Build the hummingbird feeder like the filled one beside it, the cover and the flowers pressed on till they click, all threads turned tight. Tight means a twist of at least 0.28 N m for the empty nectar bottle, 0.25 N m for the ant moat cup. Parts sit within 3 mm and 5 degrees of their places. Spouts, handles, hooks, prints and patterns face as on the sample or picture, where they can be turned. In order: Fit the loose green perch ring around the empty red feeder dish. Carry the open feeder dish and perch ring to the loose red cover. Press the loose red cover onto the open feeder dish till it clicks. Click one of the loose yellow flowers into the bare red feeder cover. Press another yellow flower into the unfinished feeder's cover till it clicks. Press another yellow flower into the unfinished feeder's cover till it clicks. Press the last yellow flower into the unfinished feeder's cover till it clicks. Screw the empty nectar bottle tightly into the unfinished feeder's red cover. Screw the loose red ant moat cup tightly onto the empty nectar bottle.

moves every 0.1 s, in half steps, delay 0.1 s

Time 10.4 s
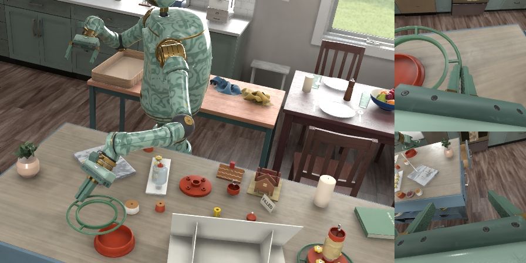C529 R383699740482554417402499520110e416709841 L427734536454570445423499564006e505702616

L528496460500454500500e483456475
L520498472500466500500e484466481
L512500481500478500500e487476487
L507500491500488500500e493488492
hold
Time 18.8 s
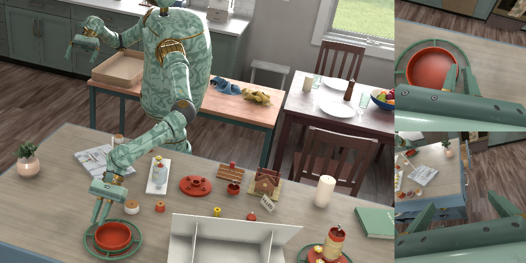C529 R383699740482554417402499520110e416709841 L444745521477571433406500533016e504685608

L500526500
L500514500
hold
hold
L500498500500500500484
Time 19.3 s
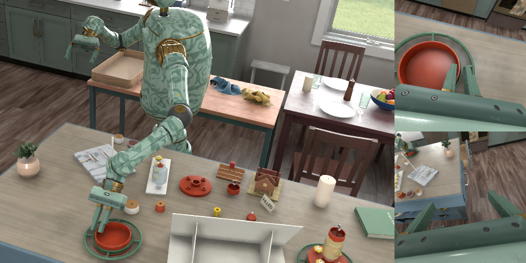C529 R383699740482554417402499520110e416709841 L444751521477571433406500533016e502690609

hold
hold
hold
hold
hold
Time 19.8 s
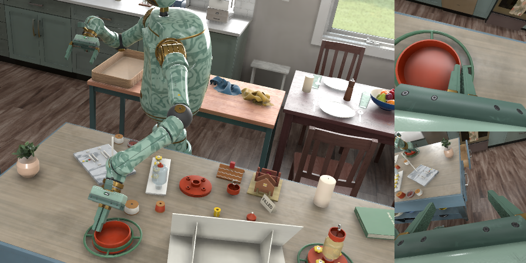C529 R383699740482554417402499520110e416709841 L444751521477571433406500533004e502690609

L503490501
L503478501
L499466503
L499464505
L498464513498500501500
L497466518
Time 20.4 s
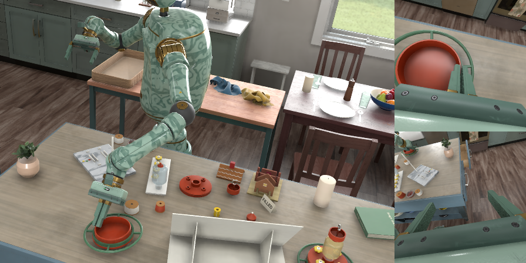C529 R383699740482554417402499520110e416709841 L444745521477571433406500533004e504685608

L494472522e516468495
L495478519e511474496
L498488513e509488499
hold
hold
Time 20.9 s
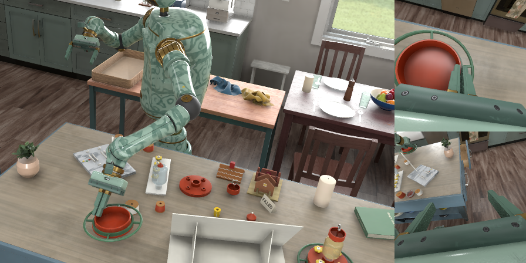C529 R383699740482554417402499520110e416709841 L442740526477571433406500533004e508679607

hold
L500498500
L498496504500502500500
L496488514500506500500
L493482527502512499500
L489474537502520499500
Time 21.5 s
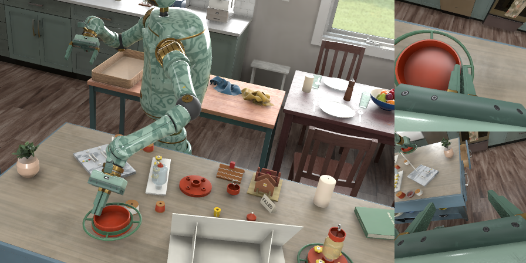C529 R383699739482554417402499520110e416709841 L442739527475571434406500535004e509679607

L484466547500526500500
L481460558501530502500
L478452569501536502500
L476446577501542502500
L474442583503544501500
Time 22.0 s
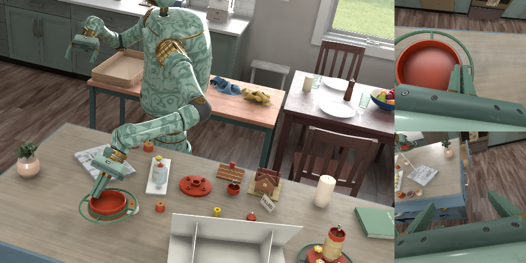C529 R383699739482554417402499520110e416709841 L437730540460571442417499556004e520682612

L472442586503544501500
L470442587503546501500
L473446588503546501500
L472446591504546502500e512506509
L472450593504546502500e503510505
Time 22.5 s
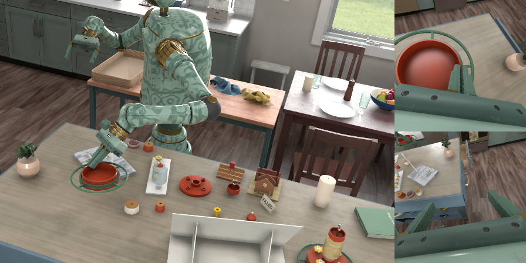C529 R383699739482554417402499520110e416709841 L431715562441572463445497584004e528682616

L471454596504548502500e501504502
L472458598503548501500
L473464600503548501500
L473468604503548501500
L473474604504546502500
